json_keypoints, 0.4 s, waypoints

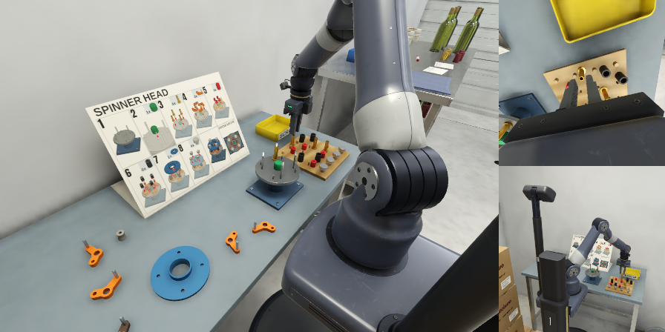R 434 -311 881, 0 0 -100, 1 -100 0, 19. Base. Camera 43 424 1314, 51 -62 -60, -76 -65 3
{"arm": {"points": [433.8, -310.7, 1000.9, 433.4, -291.1, 880.9, 433.8, -330.1, 880.9]}, "base": [0.0, 0.0, 0.000]}

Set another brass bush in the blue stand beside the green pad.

{"arm": {"points": [434.1, -310.5, 969.0, 433.7, -290.8, 849.0, 434.1, -329.8, 849.0]}, "base": [-0.1, -0.1, 0.000]}
